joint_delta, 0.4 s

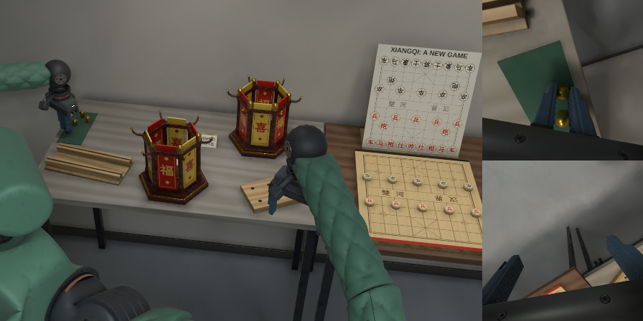R joints 150 79 -121 127 -65 106 -131, 499 -433 300, 0 -1 -100, 0 100 -1, 110. L joints 113 70 -120 101 96 -80 22, 732 536 30, 0 0 -100, 12 99 0, 16. Torso joints 462. Base. Camera -432 -790 1256, 68 37 -63, 51 -86 4

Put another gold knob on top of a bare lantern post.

L520498508502512475503484 B500500500
